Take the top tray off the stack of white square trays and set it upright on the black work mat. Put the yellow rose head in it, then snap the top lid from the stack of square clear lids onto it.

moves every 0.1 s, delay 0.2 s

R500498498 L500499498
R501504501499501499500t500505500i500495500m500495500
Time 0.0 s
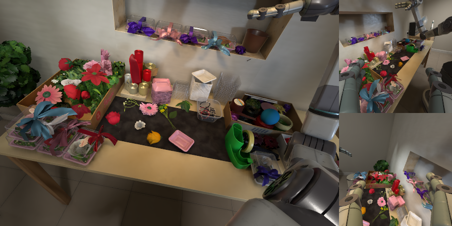C545 R557513368413520545538470587126t500425646i512574647m488574647e614589310 L411559305582530550548514413126t500575645i512426647m488426647e387604207

R502514505497503497500
R503526511494505495500
R504535515491508494500t500504501i500498501m500498501
R505542519490509493500t500516504i500488503m500488503
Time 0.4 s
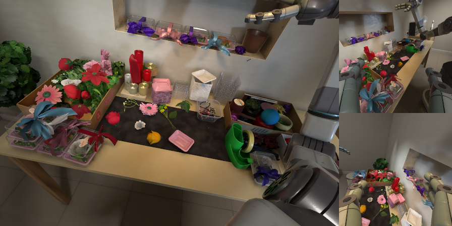C545 R558518370415524547540471587122t500430646i512569647m488569647e614590309 L411559305582530550548514413126t500575645i512426647m488426647e387604207

R506545520489509492500t500502501i500498501m500498501
R506545520489509491500t500510502i500491502m500491502
R506545520489510491500t500493497i500506498m500506498
R506545520489510492500t500503500i500498500m500498500
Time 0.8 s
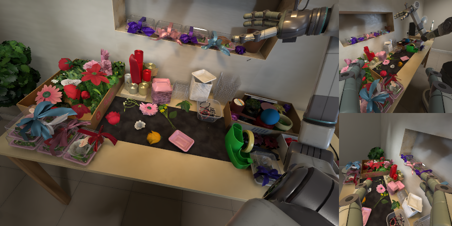C545 R560536379424539552548480585108t500438648i512563649m488563649e614594305 L411559305582530550548514413126t500575645i512426647m488426647e387604207

R506546520489510492500t500492497i500506497m500506497
R506546520489509491500i500503498m500503498
R506545520489509491500
R505545521489510492500
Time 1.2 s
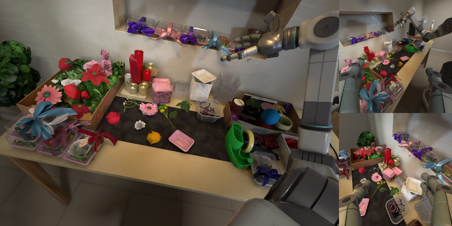C545 R563556388437556554557487581112t500435647i512564648m488564648e616596301 L411559305582530550548514413126t500575645i512426647m488426647e387604207

R505544521490510492500i500501500m500501500
R506543522490509492500
R506543523490509492500
R506539527491508493500
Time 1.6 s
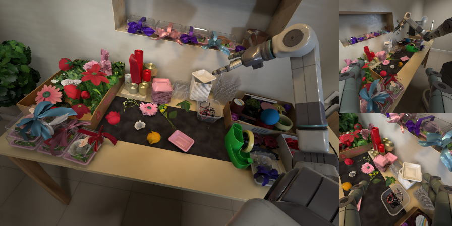C545 R566576397451571551566492574119t500431645i512567646m488567646e618595299 L411559305582530550548514413126t500575645i512426647m488426647e387604207

R507534531493506494500
R508525535495504496500
R507517535498503498500
R507510532
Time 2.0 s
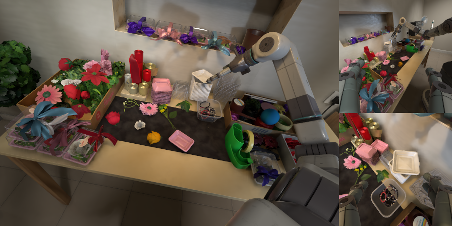C545 R569592409463581546573494568119t500431645i512567647m488567647e619589303 L411559305582530550548514413126t500575645i512426647m488426647e387604207

R505505523
R503501513
R501499504500500500500
hold
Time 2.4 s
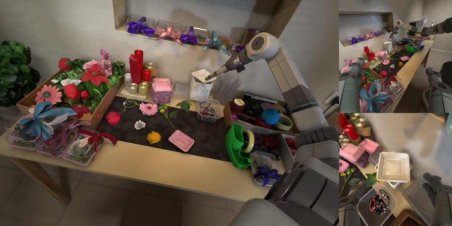C545 R571597421465582546574494567119t500431645i512567647m488567647e618581309 L411559305582530550548514413126t500575645i512426647m488426647e387604206

R500497498
hold
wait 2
R499496497 L500498499
R499496496
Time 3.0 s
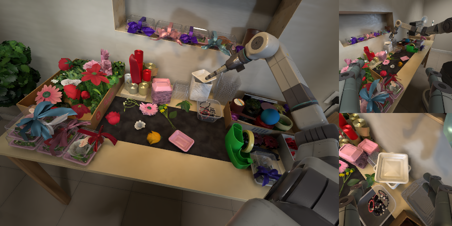C545 R572597422465582545574495567119t500431645i512567647m488567647e618580310 L411559305582530550548514413126t500575645i512426647m488426647e387604207

hold
hold
hold
R492501505
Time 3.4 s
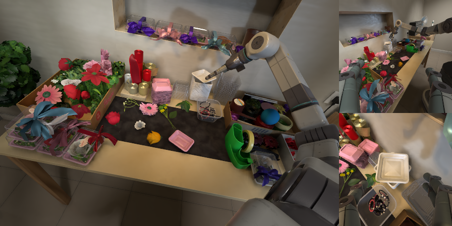C545 R571597421465582545574495567119t500431645i512567647m488567647e618580310 L411559305582530550548514413126t500575645i512426647m488426647e387604207

R484506512
R480510516e492486515
R480512515501501500500
R483513513
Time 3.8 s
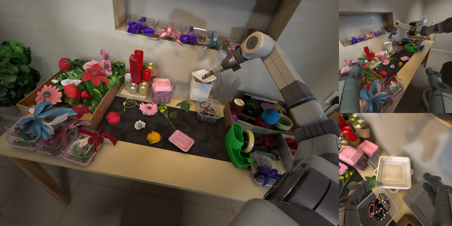C545 R567599425465582545574494567119t500431645i512567647m488567647e617577312 L411559305582530550548514413126t500575645i512426647m488426647e387604207

R489513509
R493512505
R496510502
R498505500
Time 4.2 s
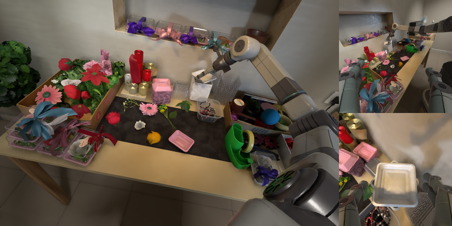C545 R561605431466582546575494566119t500431645i512567647m488567647e614574317 L411559305582530550548514413126t500575645i512426647m488426647e387604207

hold
R500498498
hold
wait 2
R501498497
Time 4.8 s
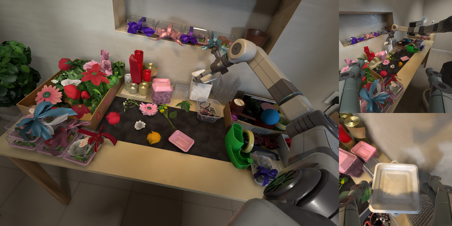C545 R560608432465582546574494566119t500431645i512567647m488567647e613575317 L411559305582530550548514413126t500575645i512426647m488426647e387604207

hold
hold
hold
R501498499t500504500i500497500m500497500
R500498499t500510500i500491500m500491500
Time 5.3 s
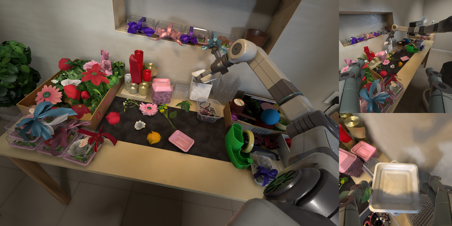C545 R560608432465582546574494566119t500431645i512567647m488567647e613575317 L411559305582530550548514413126t500575645i512426647m488426647e387604207

R500498499t500513500i500488500m500488500
Ri500488500m500488500
Rt500506500i500490500m500490500
Rt500494500i500495500m500501500
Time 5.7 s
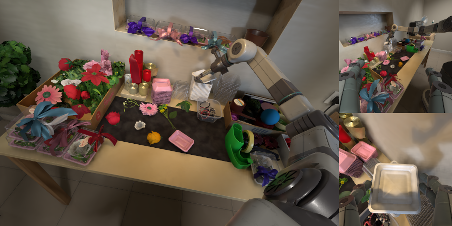C545 R560607432465582546574494566099t500442645i512558647m488558647e613575317 L411559305582530550548514413126t500575645i512426647m488426647e387604207

Rt500495500i500499500m500499500
Rt500500501i500499500m500498500
Rt500505501i500497500m500494500
Ri500496500m500494500
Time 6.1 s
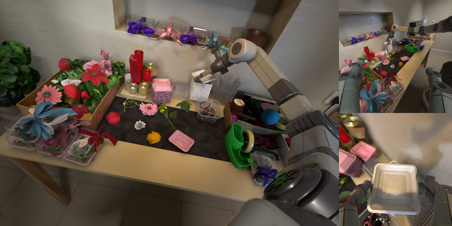C545 R560608432465582546574494566098t500438645i512552647m488556646e613575318 L411559305582530550548514413126t500575645i512426647m488426647e387604207

Rt500504500i500499500m500498500
Rt500506500i500499500m500497501
R500496497
R500485495m500495501
R500474491500502500500i500498500
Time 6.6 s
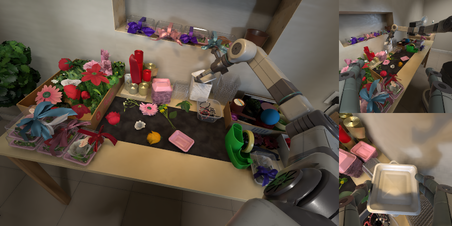C545 R560608432465582546574494566094t500441646i512550647m488555646e613575318 L411559305582530550548514413126t500575645i512426647m488426647e387604207

R500476482500507500500e507498494
R500486473500511500500e508512487
R500495467500514500500e510518482
R500496463500517500500e510518480
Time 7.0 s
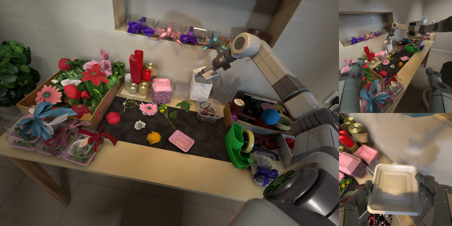C545 R560600429467582548577494563093t500442645i512550646m488556647e615573316 L411559305582530550548514413126t500575645i512426647m488426647e387604207

R500500460499519500500e509519479
R500500461500520500500
R500501460500520500500
R500501460500520500500
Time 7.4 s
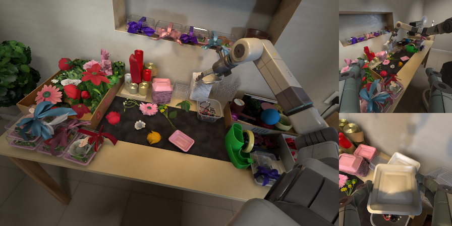C545 R561600415479582554590494544093t500442645i512550646m488555647e619582307 L411559305582530550548514413126t500575645i512426647m488426647e387604207

R500501460499520500500
R499502460499519500500
R499502460499520499500
R500503460500520499500
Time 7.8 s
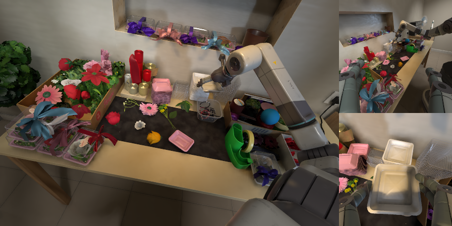C545 R561601400495581558598494517093t500442645i512550646m488555647e621589299 L411559305582530550548514413126t500575645i512426647m488426647e387604207

R500509458500520500500
R500517457500519500500e504504488
R500527459499516500500e510494487
R500535466499512500500e514488485
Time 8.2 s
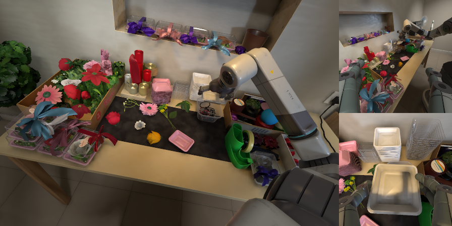C545 R562603384511581557599494489093t500442645i512550646m488555647e622593294 L411559305582530550548514413126t500575645i512426647m488426647e387604207

R501544472499507500500e513488483
R501546478500503500500e509496481
R501546483
R500544486
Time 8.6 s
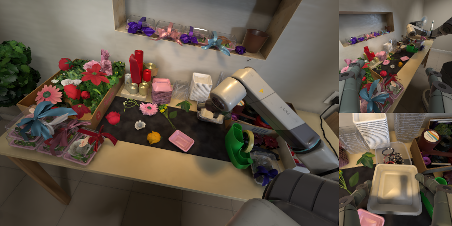C545 R562618370521582554596494471093t500442645i512550646m488555647e627591287 L411559305582530550548514413126t500575645i512426647m488426647e387604207

R500536490
R500527494
R500516497
hold
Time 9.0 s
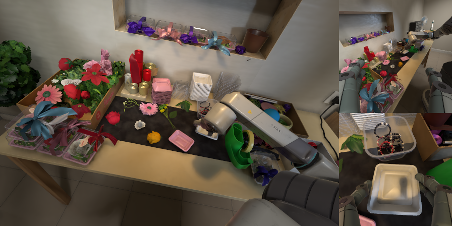C545 R562636364522582554595494471093t500442645i512550646m488555647e628592280 L411558305582530550548514413126t500575645i512426647m488426647e387604207

hold
hold
hold
hold
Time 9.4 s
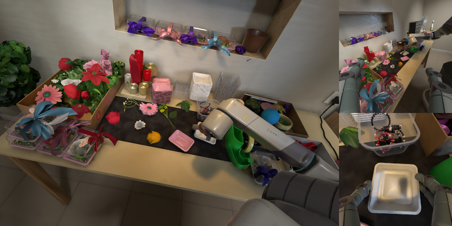C545 R562640363522582554595494471093t500442645i512550646m488555647e628592279 L411558305582530550548514413126t500575645i512426647m488426647e387604207

hold
R500499500
hold
R500499500
Rm500496500
hold
Rt500503500m500497500
Rt500501500i500499500m500499500
Rt500499500i500501500m500500501
Rt500499500m500501500
Rt500498500i500502500m500501500
Rt500497500i500503500m500502500
Rt500495500i500508500m500505500
R500498499t500491500i500514500m500510500
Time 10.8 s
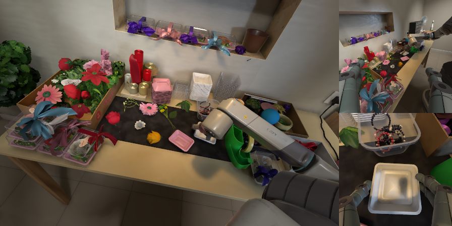C545 R562640364522582554595494471096t500441645i512551646m488557646e628592279 L411558305582530550548514413126t500575645i512426647m488426647e387604207

Rt500494500m500507500
Rt500497500m500503500
hold
hold
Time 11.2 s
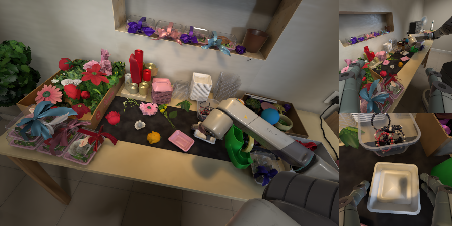C545 R562640364522582553595494471114t500433645i512563647m488566647e628592279 L411558305582530550548514413126t500575645i512426647m488426647e387604207

hold
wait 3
R500484499t500506500i500495500m500495500
R499470499t500512500i500489500m500489500
R497458498500497500500t500512500i500488500m500488500
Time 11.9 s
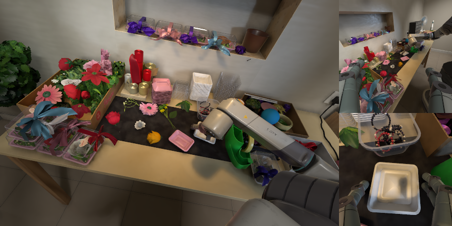C545 R562640364522582553595494471115t500433645i512565646m488565647e628592279 L411558305582530550548514413126t500575645i512426647m488426647e387604207

R494459497500493500500t500509500i500488500m500488500
R489470496500488500500t500505500i500489500m500489500
R485486495500484500500t500504500i500495500m500495500
R483495494500481501500t500505500i500495500m500495500
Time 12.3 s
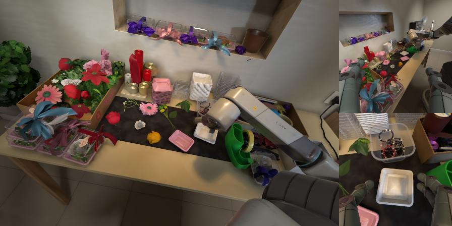C545 R561626363519582554597494475091t500445645i512553646m488553647e628591280 L411558305582530550548514413126t500575645i512426647m488426647e387604207

R482498494499481501500t500500501i500499500m500499500
R482498494499481501500i500495500m500496500
R482499495500481501500t500501500i500499500m500499500
R483499494500481501500
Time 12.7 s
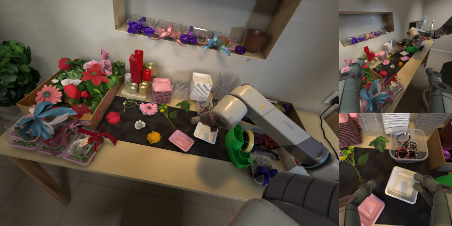C545 R554623362505582557600495500080t500449646i512547646m488547647e629590278 L411558305582530550548514413126t500575645i512426647m488426647e387604207

R483498494500481501500t500506499i500498500m500497500
R483498495500481501500t500503500i500501500m500500501
R482498495500481501500i500499500m500499500
R482498495500481501500t500501500i500501500m500501500
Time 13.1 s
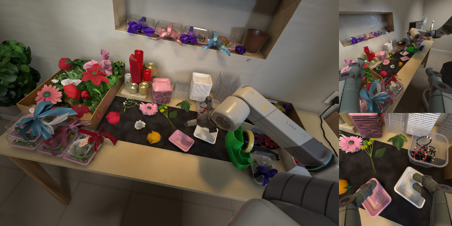C545 R546623360489583555596496526077t500451646i512545646m488545647e630589276 L411558305582530550548514413126t500575645i512426647m488426647e387604207

R482498495500481501500t500501500
R483499495499481501500
R483498495499481501500
R482498495500481501500
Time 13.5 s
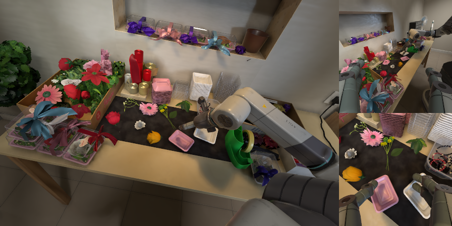C545 R538623358474582550586497551075t500453646i512545646m488545647e631587276 L411558305582530550548514413126t500575645i512426647m488426647e387604207

R482498495500481501500
R482499495500481500500
R482498495500481500500
R482498495500481501500
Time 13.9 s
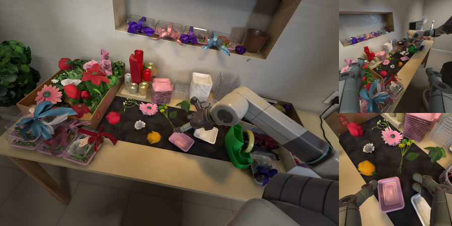C545 R531623356461583540569498572075t500453646i512545646m488545647e631585280 L411558305582530550548514413126t500575645i512426647m488426647e387604207

R482498495499481501500
R482498496499481501500
R482498496500481501500
R482499495500482501500
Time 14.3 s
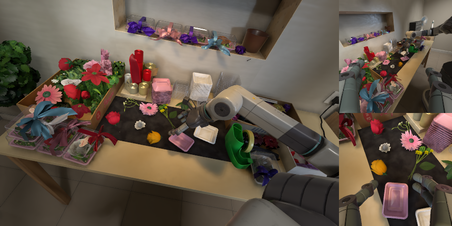C545 R523623355451583528547499588075t500453646i512545646m488545647e630582287 L411558305582530550548514413126t500575645i512426647m488426647e387604207

R482498495500482501500
R484498496500483501500
R486498496500486501500
R492499497500491500500
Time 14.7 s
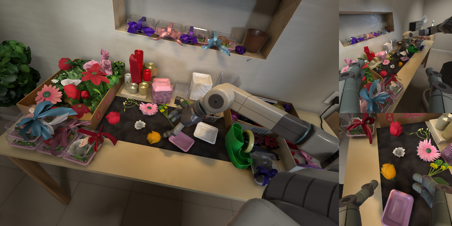C545 R515623353445582513523499597075t500453646i512545646m488545647e628577296 L411558305582530550548514413126t500575645i512426647m488426647e387604207

R496498498500495500500
R498498498
R498498498500499500500
R498498498500498500500e498491507
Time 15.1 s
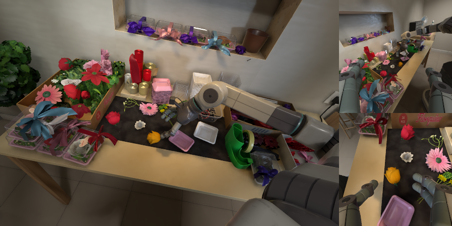C545 R511623352443582505508500600075t500453646i512545646m488545647e626573302 L411558305582530550548514413126t500575645i512426647m488426647e387604207

hold
R499499498
hold
hold
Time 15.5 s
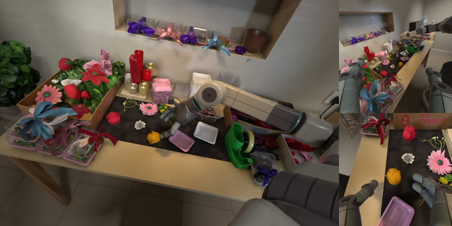C545 R510623352443582503505500600075t500453646i512545646m488545647e626572303 L411559305582530550548514413126t500575645i512426647m488426647e387604207

hold
R494509498500495500500
R487520497500490500500
R485527498500490500500
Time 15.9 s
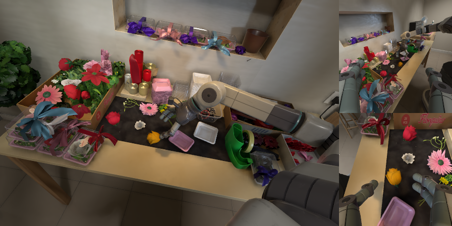C545 R510623352443582503505500600075t500453646i512545646m488545647e626572303 L411559305582530550548514413126t500575645i512426647m488426647e387604207

R487527498500493501500
R491523498
R495517498
R498508498
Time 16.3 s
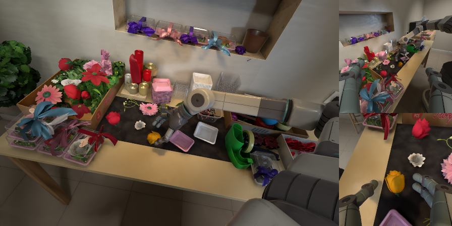C545 R504635351443582495492501600075t500453646i512545646m488545647e620561313 L411559305582530550548514413126t500575645i512426647m488426647e387604207

hold
hold
hold
hold
hold
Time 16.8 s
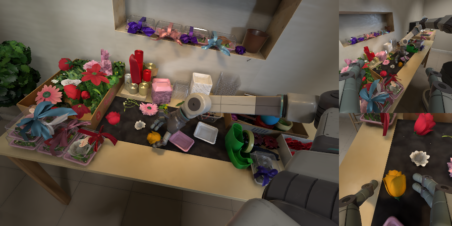C545 R503639351442581495492500600075t500453646i512545646m488545647e617556318 L411559305582530550548514413126t500575645i512426647m488426647e387604207

R500497497
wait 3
Rt500505500i500494500m500495500
Rt500511500i500489500m500489500
Rt500512500i500488500m500488500
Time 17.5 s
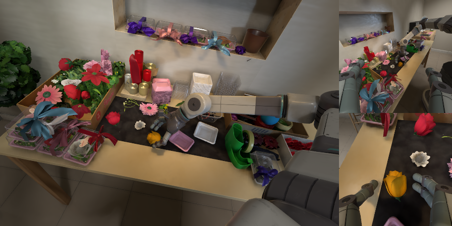C545 R503638351442581495492500600075t500453646i512545646m488545647e617556318 L411559305582530550548514413126t500575645i512426647m488426647e387604207

Rt500512500i500488500m500488500
Rt500512500i500488500m500488500
Rt500505500i500496500m500496500
Rt500503499i500498499m500497499
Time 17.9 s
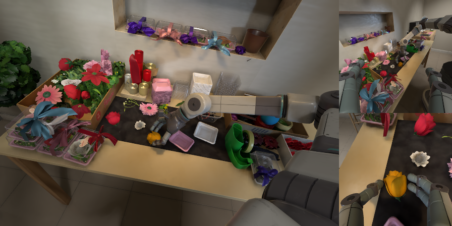C545 R503638351442581495492500600048t500467646i512532647m488532647e617556318 L411559305582530550548514413126t500575645i512426647m488426647e387604207

Ri500499499
Rt500505499i500496499m500496499
hold
Ri500497500
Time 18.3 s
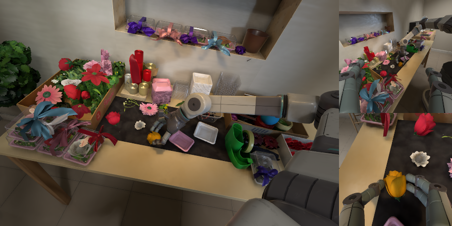C545 R503638351442581495492500600044t500469645i512530646m488529646e617556318 L411559305582530550548514413126t500575645i512426647m488426647e387604207

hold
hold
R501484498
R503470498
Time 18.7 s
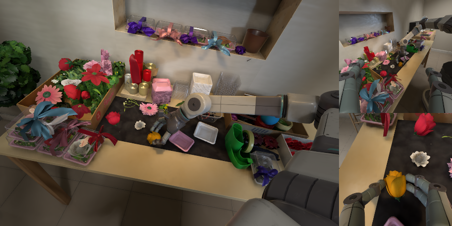C545 R503638351442581495492500600042t500470646i512529646m488529646e617556318 L411559305582530550548514413126t500575645i512426647m488426647e387604207

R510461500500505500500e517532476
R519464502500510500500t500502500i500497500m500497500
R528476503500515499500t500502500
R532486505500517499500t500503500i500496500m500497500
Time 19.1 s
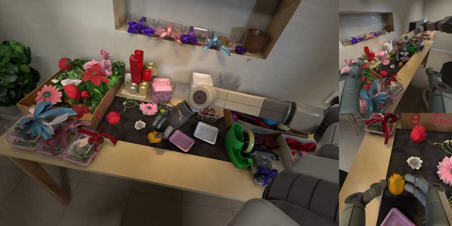C545 R506627351442581498497500600036t500473645i512527646m488526646e622564311 L411558305582530550548514413126t500575645i512426647m488426647e388604207

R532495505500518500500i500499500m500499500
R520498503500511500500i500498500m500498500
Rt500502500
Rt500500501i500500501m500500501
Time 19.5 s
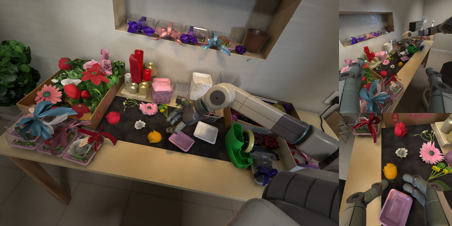C545 R518623354443581512520500598031t500476645i512524646m488524646e628579294 L411558305582530550548514413126t500575645i512426647m488426647e387604207

Rt500500501i500500501
R496499497500498500500t500496500i500504500m500504500
R491501495500495500500t500487500i500513500m500513500
R487503495500494500500t500479500i500520500m500520500
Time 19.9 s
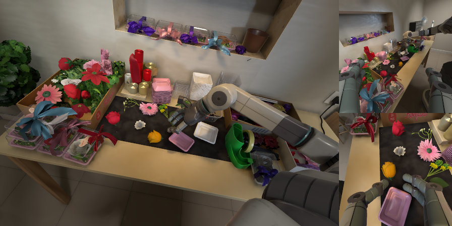C545 R518623354443582512521501598030t500476646i512524647m488524647e629580293 L411558305582530550548514413126t500575645i512426647m488426647e387604207

R486503495500494500500t500481500i500518500m500518500
R487503495501494500500
R490502495501495500500
R493500497500497500500
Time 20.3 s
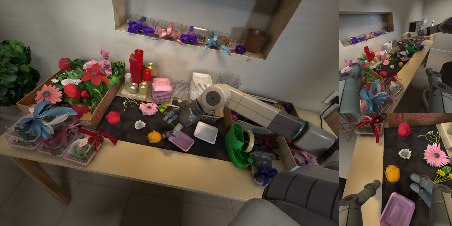C545 R513625352443582507512501599068t500457646i512542647m488542647e627577298 L411558305582530550548514413126t500575645i512426647m488426647e387604207

hold
hold
hold
hold
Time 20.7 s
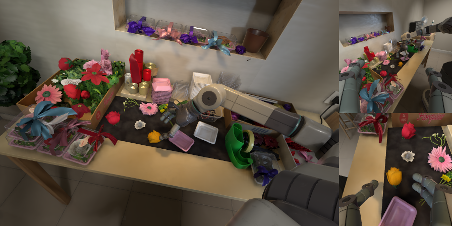C545 R511625351443582505509500600074t500454646i512545647m488545647e626575301 L411558305582530550548514413126t500575645i512426647m488426647e387604207

hold
R500499498
hold
R500499499
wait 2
R494508498501498500500
R488518498501497500500
R486523498500497500500
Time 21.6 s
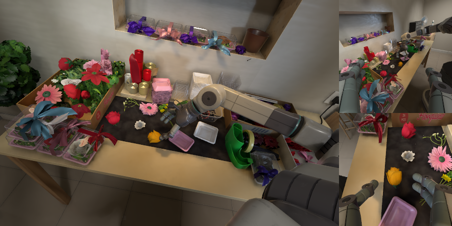C545 R511626351443582505509500600074t500454646i512545647m488545647e626575301 L411558305582530550548514413126t500575645i512426647m488426647e387604207

R488522498500498500500
R492520498
R496514499
R498507499
